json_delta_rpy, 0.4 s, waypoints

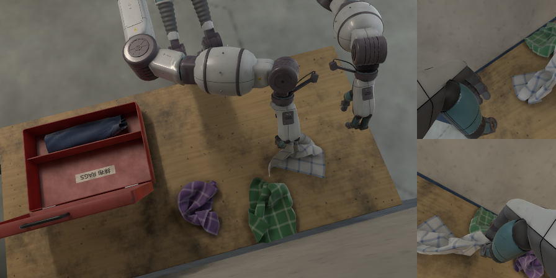R 928 117 1005, 0 -1 -100, 98 -20 0, 0, tips 21 51 154, 29 67 156, 4 59 153. L 921 371 975, 1 1 -100, -100 7 -1, 40, tips 22 -28 153, 30 -88 155, 6 -88 154. Base. Camera 1165 -187 2020, -29 6 -96, 31 95 -4

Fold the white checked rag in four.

{"right": {"position": {"x": -34.8, "y": -25.3, "z": 73.7}, "rotation": {"roll": -0.2, "pitch": 0.5, "yaw": 4.2}, "thumb": {"thumb_x": 4.5, "thumb_y": 34.2, "thumb_z": -15.5}, "index": {"index_x": -0.7, "index_y": -24.8, "index_z": -11.1}, "middle": {"middle_x": 2.6, "middle_y": -8.4, "middle_z": -4.6}}, "left": {"position": {"x": -33.0, "y": -5.4, "z": 6.9}, "rotation": {"roll": -0.2, "pitch": 0.7, "yaw": -5.0}, "thumb": {"thumb_x": 0.1, "thumb_y": 0.3, "thumb_z": 0.0}, "index": {"index_x": 0.0, "index_y": -0.4, "index_z": -0.4}, "middle": {"middle_x": 0.0, "middle_y": -0.2, "middle_z": 0.1}}, "base": {"forward": 0.2, "left": 0.1, "turn_left": 0.0}}
